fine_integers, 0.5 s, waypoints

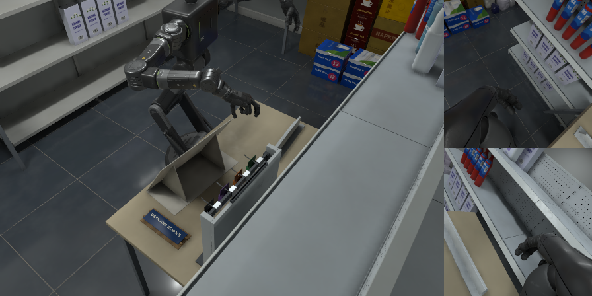R 484 -407 333, 20 7 -98, 90 39 21, 73, tips 15 3 125, 24 91 126, 7 91 126, -10 41 66, -21 39 60. L 418 337 371, 26 -68 -68, -42 -72 55, 63, tips 15 -7 124, 24 -86 126, 6 -85 125, -10 -40 66, -21 -39 60. Base. Camera 914 -1450 1279, -32 62 -71, 89 46 0
48408,-40698,33263,16447,25104,2553,7293,1502,285,12474,2369,9079,12564,655,9076,12554,-978,4051,6612,-2108,3879,5959,41757,33743,37143,23534,-4045,5293,6317,1517,-738,12449,2411,-8564,12559,596,-8546,12493,-989,-3988,6615,-2111,-3864,5997,0,0,0

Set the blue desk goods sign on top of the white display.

48494,-41008,33111,16478,25115,2600,7320,1504,353,12472,2366,9097,12563,651,9094,12556,-981,4057,6613,-2082,3872,5962,41858,33438,37185,23550,-4051,5283,6338,1523,-747,12451,2414,-8560,12562,593,-8545,12492,-995,-3980,6611,-2085,-3862,5997,128,-9137,-311
